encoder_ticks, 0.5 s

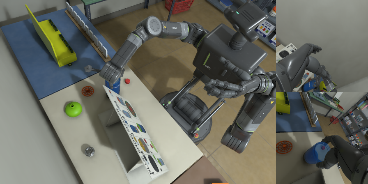R joints 123 20 -131 49 114 -116 158, 575 -317 922, 1 -1 -100, -79 -62 0, 73, tips 8 5 124, 26 93 126, 7 94 124, -10 42 56, -22 42 51. L joints 85 12 -8 124 44 -91 113, 465 68 1297, 28 -96 9, -96 -28 -2, 96, tips 15 12 123, 21 -106 124, 4 -106 125, -13 -107 122, -28 -104 102. Torso joints 172. Base. Camera 935 136 1723, -43 -33 -84, -73 67 11
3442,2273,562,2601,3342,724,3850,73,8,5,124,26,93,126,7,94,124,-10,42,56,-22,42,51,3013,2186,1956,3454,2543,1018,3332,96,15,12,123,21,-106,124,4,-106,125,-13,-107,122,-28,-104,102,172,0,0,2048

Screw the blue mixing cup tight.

3471,2259,499,2604,3400,740,3839,78,8,2,123,26,95,125,7,97,124,-10,42,56,-22,42,52,3018,2188,1955,3456,2545,1015,3337,96,15,12,123,21,-106,124,4,-106,125,-13,-107,122,-28,-104,102,171,0,0,2048
